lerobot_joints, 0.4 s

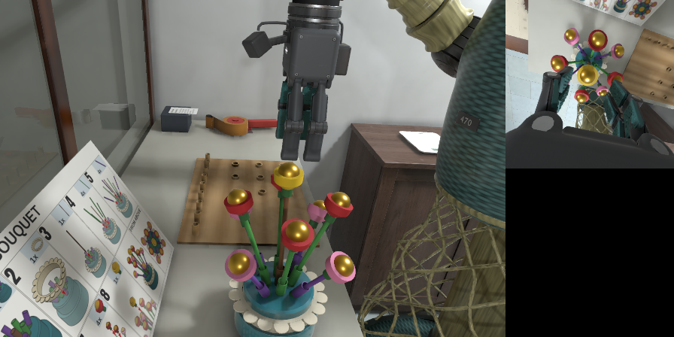R joints 125 10 68 101 -58 -71 87, 624 167 1141, 1 0 -100, -14 -99 0, 65. Torso joints 676. Base. Camera 778 611 1324, -18 -87 -45, -98 17 6
{"j1.pos": 125.0, "j2.pos": 10.0, "j3.pos": 67.7, "j4.pos": 101.4, "j5.pos": -57.7, "j6.pos": -70.7, "j7.pos": 87.1, "grip.pos": 58, "t1.pos": 676.2, "forward.pos": 0.0, "left.pos": 0.0, "turn_left.pos": 0.0}

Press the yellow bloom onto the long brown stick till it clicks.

{"j1.pos": 128.1, "j2.pos": 18.2, "j3.pos": 66.9, "j4.pos": 110.0, "j5.pos": -58.0, "j6.pos": -70.9, "j7.pos": 87.1, "grip.pos": 81, "t1.pos": 676.2, "forward.pos": 0.0, "left.pos": 0.0, "turn_left.pos": 0.0}
